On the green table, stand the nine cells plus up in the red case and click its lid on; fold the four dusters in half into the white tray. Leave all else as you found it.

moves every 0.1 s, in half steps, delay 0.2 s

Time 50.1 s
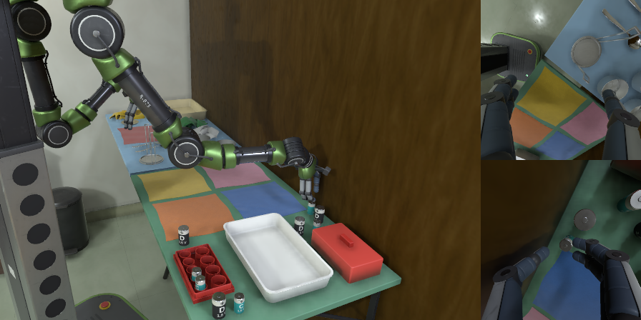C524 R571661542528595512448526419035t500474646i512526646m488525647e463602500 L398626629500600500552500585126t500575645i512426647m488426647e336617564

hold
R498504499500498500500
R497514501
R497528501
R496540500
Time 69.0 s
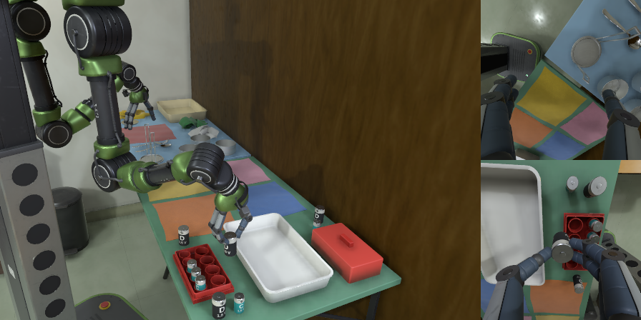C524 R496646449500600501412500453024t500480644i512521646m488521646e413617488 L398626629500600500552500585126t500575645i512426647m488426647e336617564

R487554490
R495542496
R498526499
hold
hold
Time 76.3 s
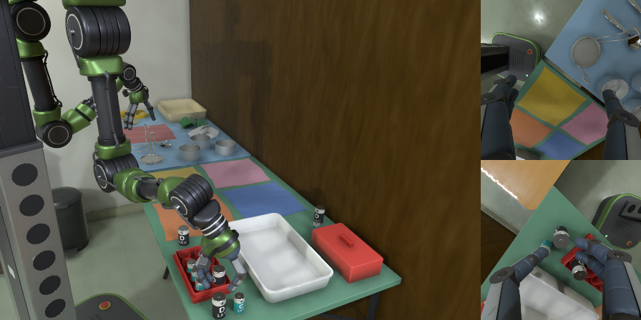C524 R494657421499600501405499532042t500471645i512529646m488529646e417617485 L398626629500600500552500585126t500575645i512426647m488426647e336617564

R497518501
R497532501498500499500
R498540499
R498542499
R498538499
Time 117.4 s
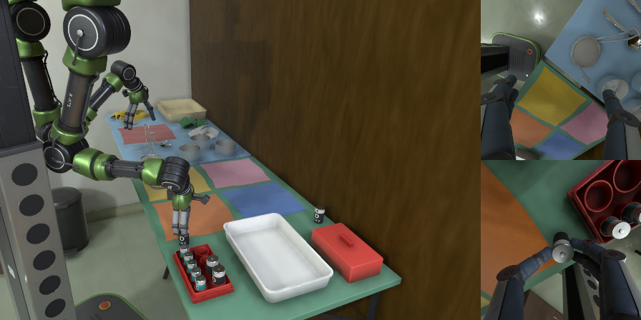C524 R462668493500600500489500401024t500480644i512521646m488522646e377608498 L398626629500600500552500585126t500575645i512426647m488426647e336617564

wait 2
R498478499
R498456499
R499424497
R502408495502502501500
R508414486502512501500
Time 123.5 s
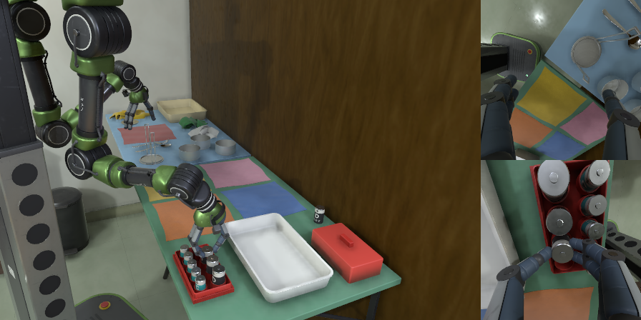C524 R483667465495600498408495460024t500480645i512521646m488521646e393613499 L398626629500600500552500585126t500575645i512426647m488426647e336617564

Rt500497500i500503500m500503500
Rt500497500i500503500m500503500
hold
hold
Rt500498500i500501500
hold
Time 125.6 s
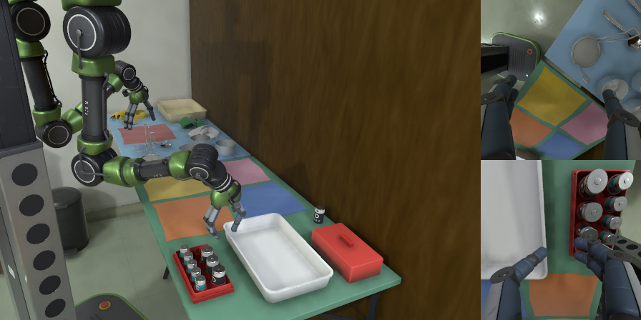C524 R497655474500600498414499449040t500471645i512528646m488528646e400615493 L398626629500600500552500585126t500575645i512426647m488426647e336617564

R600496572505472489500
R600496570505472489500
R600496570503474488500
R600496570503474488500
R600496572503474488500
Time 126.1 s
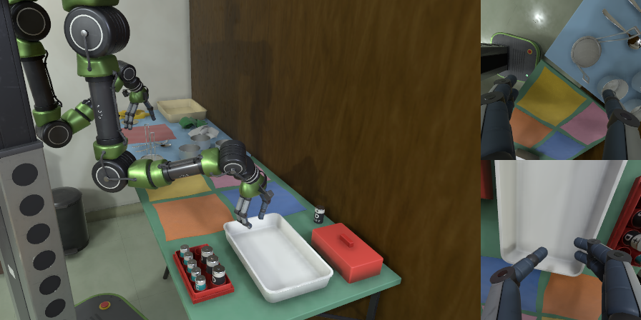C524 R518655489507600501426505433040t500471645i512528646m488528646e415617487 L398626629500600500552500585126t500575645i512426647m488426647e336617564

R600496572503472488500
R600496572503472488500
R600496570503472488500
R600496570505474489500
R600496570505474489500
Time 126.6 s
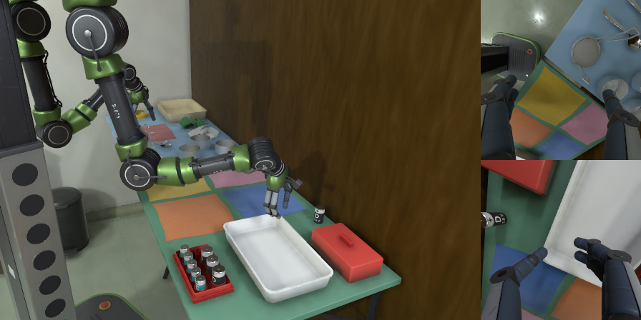C524 R539654504514599504441511420040t500471645i512528646m488528646e434615487 L398626629500600500552500585126t500575645i512426647m488426647e336617564

R600496570502478490500
R600498570501482494500
R600498570500486496500
R596502566500488496500
R578508556
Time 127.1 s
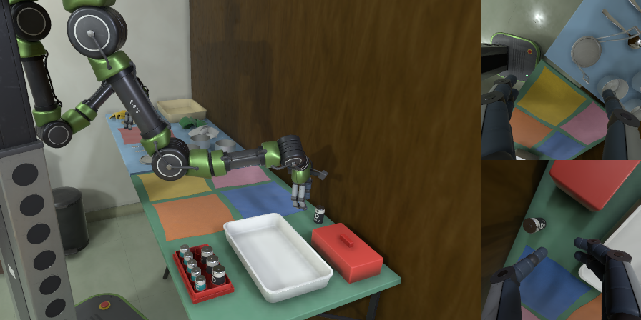C524 R561655519518598508455515412040t500471645i512528646m488528646e454608491 L398626629500600500552500585126t500575645i512426647m488426647e336617564

R557516540499494497500
R533518523
R518516514
R508510506
hold
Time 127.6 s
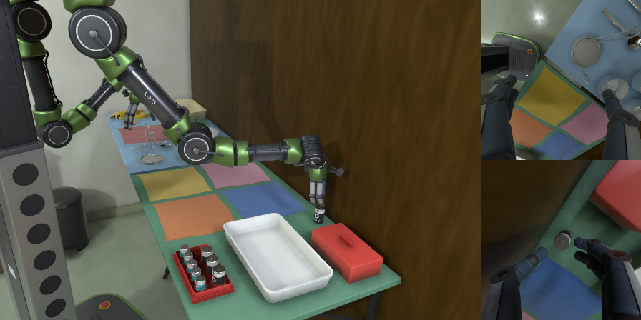C524 R575658529519598508460515410040t500471645i512528646m488528646e472597496 L398626629500600500552500585126t500575645i512426647m488426647e336617564

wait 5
R496496500
hold
R495496502
hold
hold
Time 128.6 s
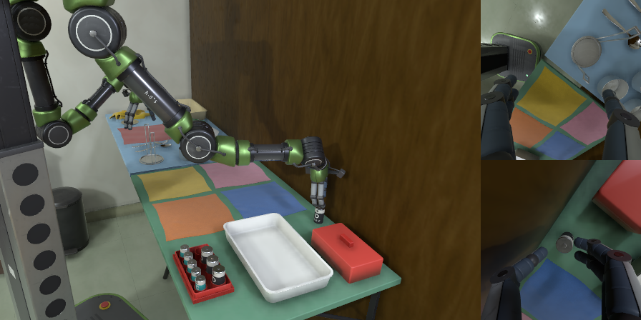C524 R576659529519598508460516410040t500471645i512528646m488528646e473596496 L398626629500600500552500585126t500575645i512426647m488426647e336617564

hold
R498504499
R498514499
R498528499501500498500
R498538499
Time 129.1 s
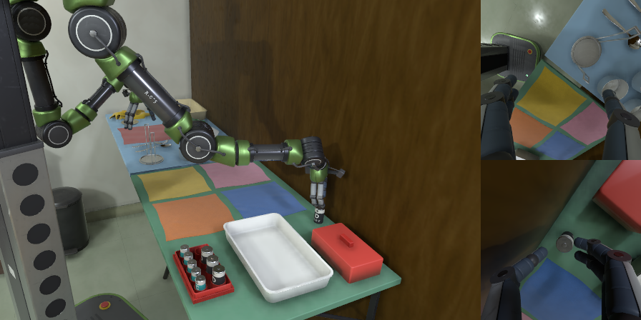C524 R576660529519598508460516410040t500471645i512528646m488528646e473596496 L398626629500600500552500585126t500575645i512426647m488426647e336617564

R496538498
R496532498
R496524498
R498516499
R497508501
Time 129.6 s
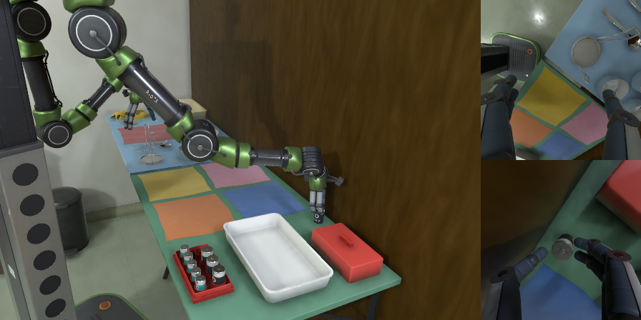C524 R576667529520598509460516410040t500471645i512528646m488528646e474595496 L398626629500600500552500585126t500575645i512426647m488426647e336617564

hold
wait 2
R496498498t500504500i500496500m500496500
Rt500508500i500493500m500493500
Rt500504499i500497499m500497499
Rt500502500i500498500m500498500
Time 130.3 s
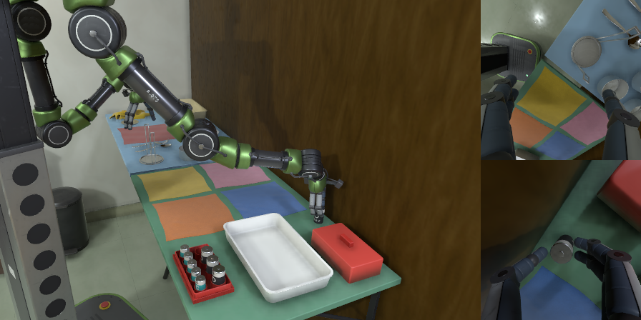C524 R576668529520598509460516410039t500471645i512528646m488528646e475595496 L398626629500600500552500585126t500575645i512426647m488426647e336617564

Rt500499500i500496500m500496500
Ri500497501
Ri500496500m500496500
Rt500503500i500499500m500499500
Rt500509498i500496499m500496499
Rt500510497i500495498m500495498
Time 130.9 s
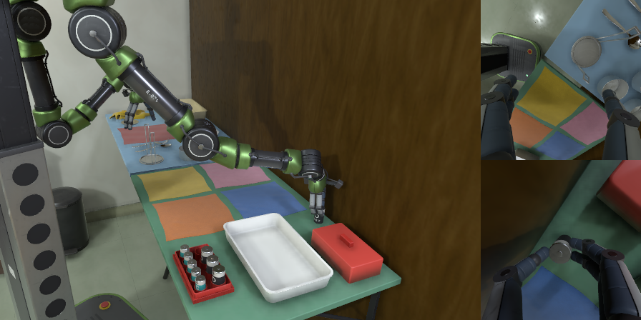C524 R576668529520598509460516410029t500474645i512520646m488521647e475595496 L398626629500600500552500585126t500575645i512426647m488426647e336617564

Ri500494498m500494498
Rt500509497i500493497m500492497
hold
Rt500510497i500491497m500490497
hold
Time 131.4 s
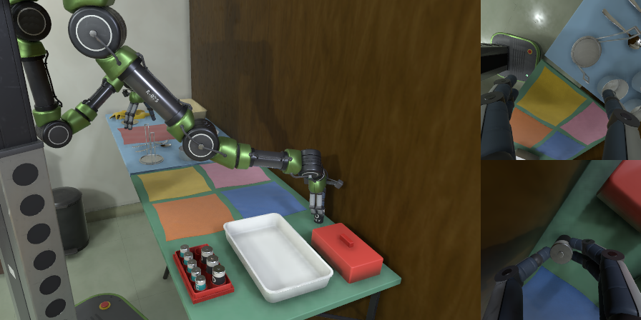C524 R576668529520598509460516410026t500478644i512520646m488521646e475595496 L398626629500600500552500585126t500575645i512426647m488426647e336617564

Rt500511497
Rm500490497
R496486500
R494466499t500512496i500490497m500489497
R490438498
R486408496
R476396490t500513496i500489497m500488496
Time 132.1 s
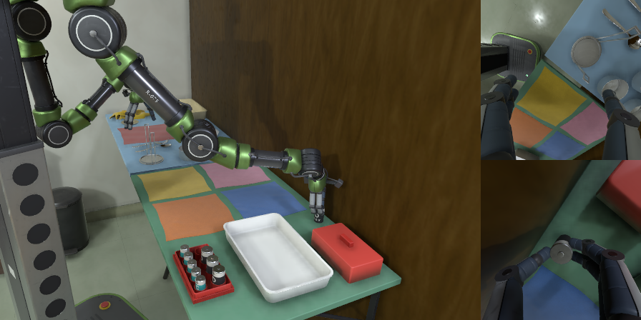C524 R576667529520598509460516410026t500478645i512520646m488521646e474595496 L398626629500600500552500585126t500575645i512426647m488426647e336617564

R462402481500504500500t500514496m500487496
R440426467500510500500
R419456456499518502500i500488496
R401480448501522503500
R392492442501524503500
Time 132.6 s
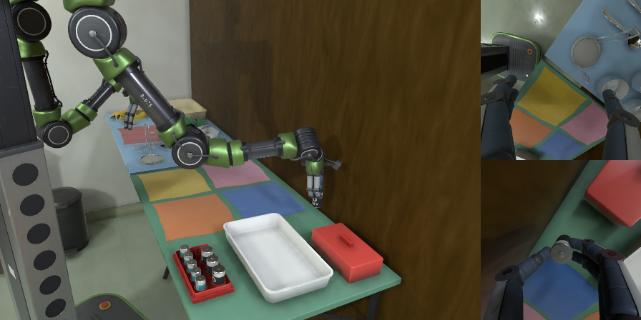C524 R569648525520598508457516411025t500478645i512520646m488521646e462604493 L398626629500600500552500585126t500575645i512426647m488426647e336617564

R387498440499524502500
R387498440499524502500
R387500440499524502500
R389498439499524502500
R388498438500526504500
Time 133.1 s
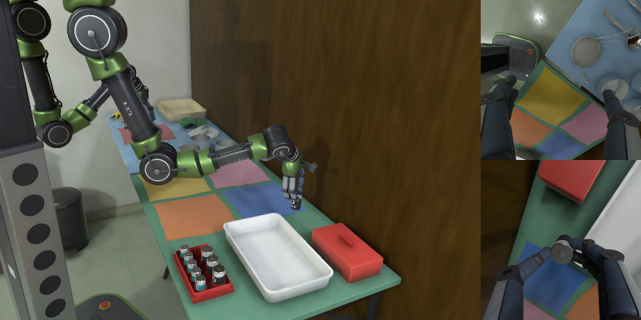C524 R549647515520598505444516419025t500479645i512520646m488521646e443612490 L398626629500600500552500585126t500575645i512426647m488426647e336617564

R387498440500526504500
R387500440500526504500
R389500440499524502500
R389500439499524502500
R389498439499524502500
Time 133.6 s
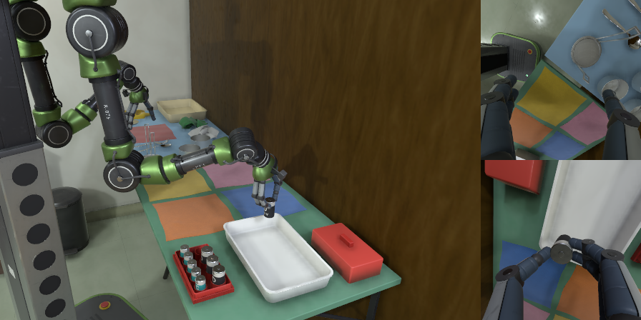C524 R526647502519598502430515430025t500479645i512520646m488521646e420617487 L398626629500600500552500585126t500575645i512426647m488426647e336617564

R388498438498524504500
R388500438498524504500
R388500438498524504500
R389500439499526502500
R392504442499524502500
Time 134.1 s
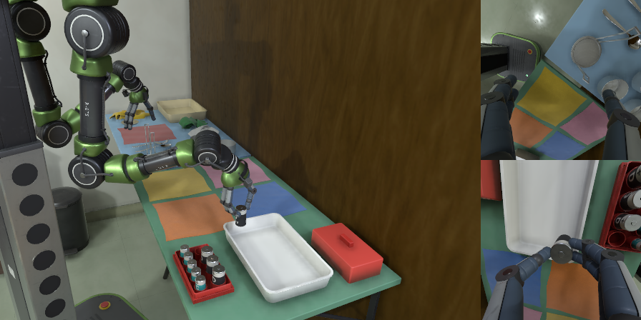C524 R502648488518598498418514444025t500479645i512520646m488521646e392614491 L398626629500600500552500585126t500575645i512426647m488426647e336617564

R400514445499524502500
R415528454499518502500
R440542467499512502500
R462546481
R481544489
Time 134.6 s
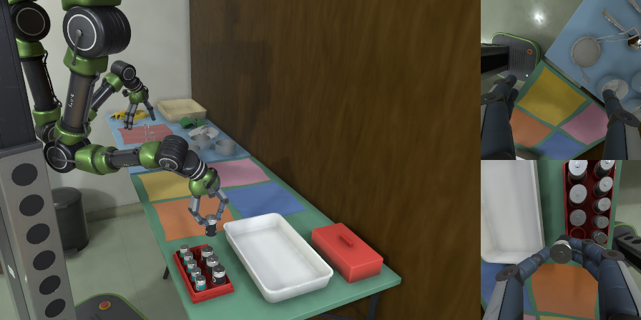C524 R483650477516599496410513457025t500479645i512520646m488521646e377608501 L398626629500600500552500585126t500575645i512426647m488426647e336617564

R490530493
R495518496
hold
hold
hold
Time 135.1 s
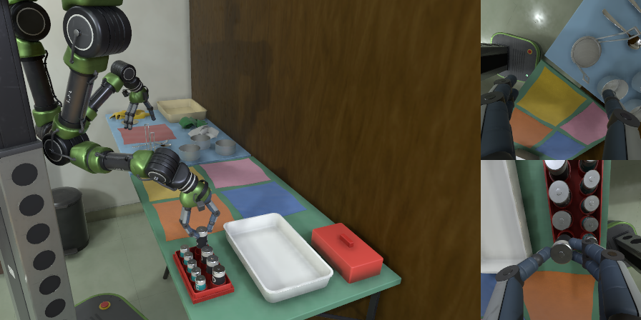C524 R478658475516599495409512459025t500479645i512520646m488521646e374606506 L398626629500600500552500585126t500575645i512426647m488426647e336617564

R498498499
hold
hold
hold
R499500497
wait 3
R500500500
R500504500
R500508500497500501500
R501510503496500500500
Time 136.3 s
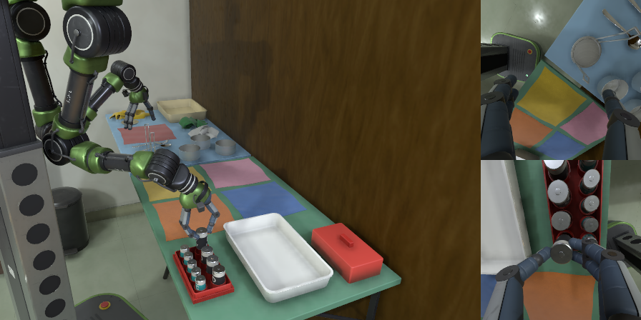C524 R478658475515599495409512459025t500479645i512520646m488521646e374606506 L398626629500600500552500585126t500575645i512426647m488426647e336617564

R501512503496500500500
R499512502
R498514499t500513495m500486495
R499514497
R499514497
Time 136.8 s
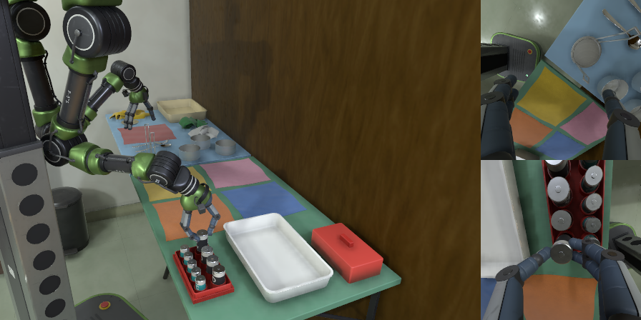C524 R478661475515599493409511459025t500478645i512520646m488521646e373606504 L398626629500600500552500585126t500575645i512426647m488426647e336617564

R499514497
R498514499
R498514499
R500514500
R500512500
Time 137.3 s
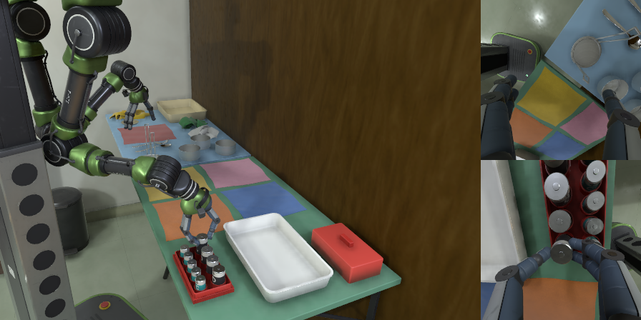C524 R478664475515599493409511459025t500479644i512520646m488521646e374606504 L398626629500600500552500585126t500575645i512426647m488426647e336617564

R500512500
R498512499
R499512497
R499510497
hold
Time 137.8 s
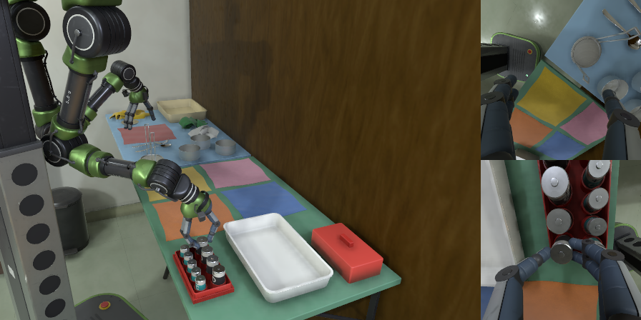C524 R478667475515599493409511459025t500479644i512520646m488521646e374606504 L398626629500600500552500585126t500575645i512426647m488426647e336617564

hold
R499498497
hold
hold
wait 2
R500500500
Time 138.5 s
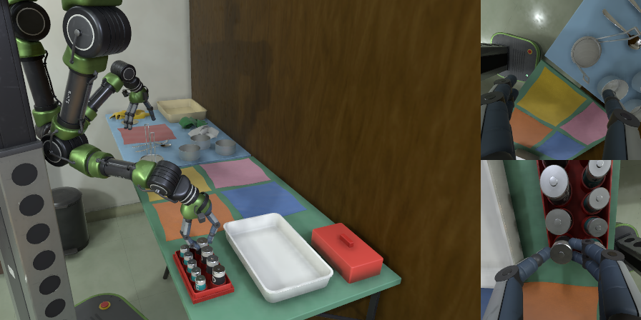C524 R478667475515599493409511459025t500478644i512520646m488521646e374606504 L398626629500600500552500585126t500575645i512426647m488426647e336617564

Rt500507498i500493498m500492498
R500498500t500501500i500499500m500499500
Rt500499500i500501500m500501500
Rt500497500i500503500m500502500
Rm500502500
hold
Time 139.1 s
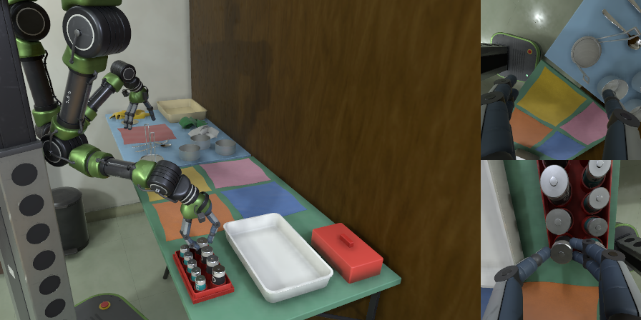C524 R478667475515599493409511459029t500476645i512522646m488523647e374606504 L398626629500600500552500585126t500575645i512426647m488426647e336617564

Rt500501500
Rt500501500
hold
hold
R499478497t500501500i500499500m500499500
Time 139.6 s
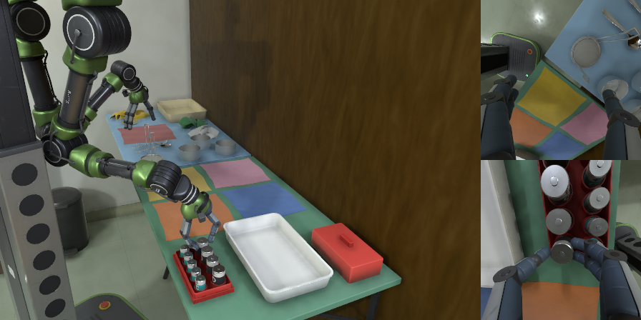C524 R478667475515599493409511459031t500476644i512523646m488524647e374606504 L398626629500600500552500585126t500575645i512426647m488426647e336617564

R501456498
R512434497499500502500
R529426498m500499499
R562440499500500504500t500499500i500501500m500500499
R591462501502500505500t500498501i500502500m500501500
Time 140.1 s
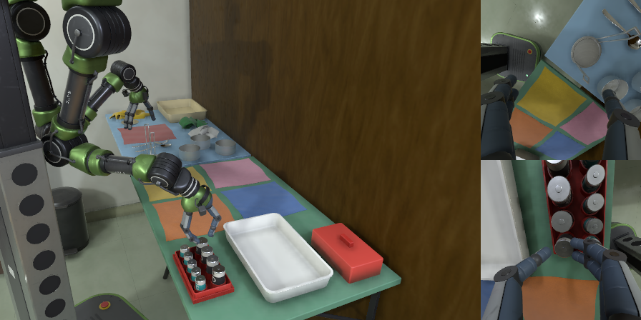C524 R480659475515599492409510459029t500477644i512522646m488524647e375607502 L398626629500600500552500585126t500575645i512426647m488426647e336617564

R615482502504500506500
R626490502504502506500
R628494501503502508500t500499500i500501500
R630494502t500499500
R627492503502500505500
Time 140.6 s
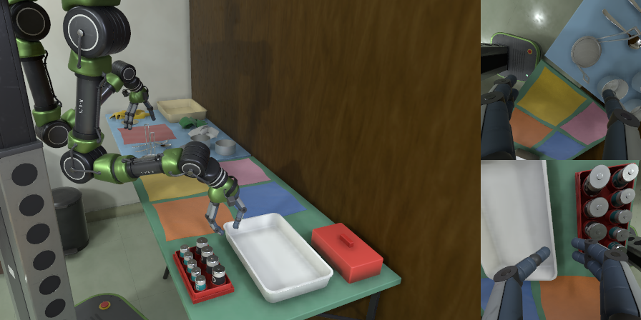C524 R502654476510599494409507460033t500475645i512524646m488525647e397615492 L398626629500600500552500585126t500575645i512426647m488426647e336617564

R627492503502500505500
R628492501504500506500
R628494501504500506500
R628494501502500505500
R627492503502500505500
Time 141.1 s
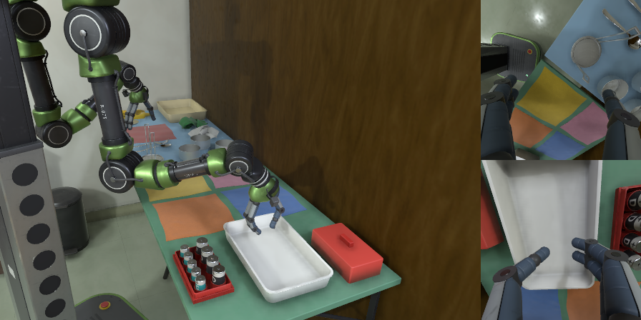C524 R526653476506600495408503460033t500474645i512525646m488525647e421617486 L398626629500600500552500585126t500575645i512426647m488426647e336617564

R627492503502502505500
R627492503502502505500
R627492503502502505500
R627492503502500505500
R627494505502500505500
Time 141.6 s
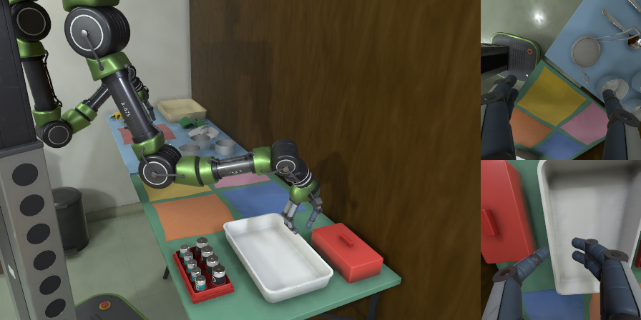C524 R556652477500600497408499461034t500474645i512525646m488525647e454608482 L398626629500600500552500585126t500575645i512426647m488426647e336617564

R622498505502500505500
R606504507
R588506508
R564508508
R542506508
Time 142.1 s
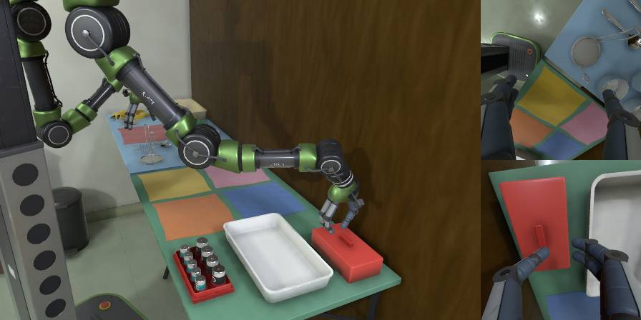C524 R578653478496600498408495461034t500474645i512525646m488525647e476594481 L398626629500600500552500585126t500575645i512426647m488426647e336617564

R522504505
hold
hold
hold
hold
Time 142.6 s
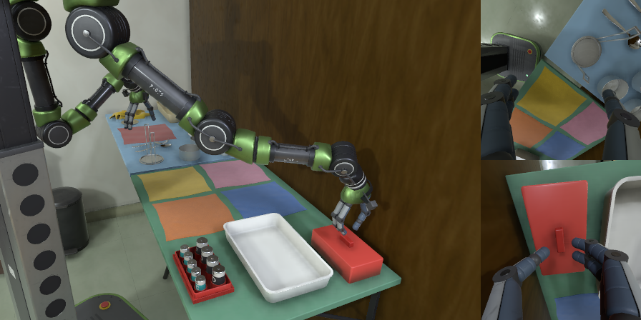C524 R586654479496600498408496461034t500474645i512525646m488525647e487583481 L398626629500600500552500585126t500575645i512426647m488426647e336617564

hold
hold
R496496500
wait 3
R496504498
R496514498
R496528498
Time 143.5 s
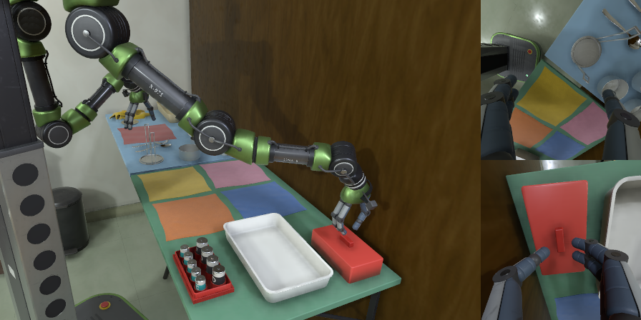C524 R586654479496600498408496461034t500474645i512525646m488525647e486583481 L398626629500600500552500585126t500575645i512426647m488426647e336617564

R496538498501500498500
R496538498
R496534498
R496524498
R497516501
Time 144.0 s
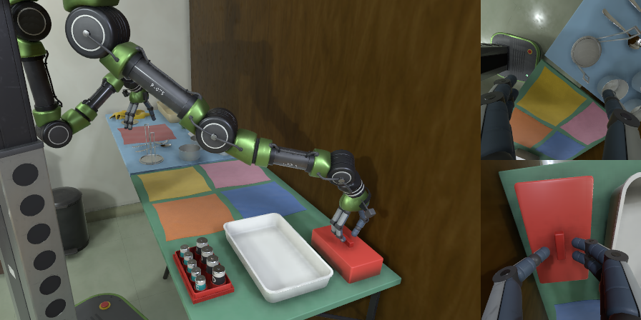C524 R586661479497600499408496461034t500474645i512525646m488525647e488582480 L398626629500600500552500585126t500575645i512426647m488426647e336617564

hold
R496502500
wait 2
Rt500504500i500495500m500495500
hold
Rt500505500m500495500
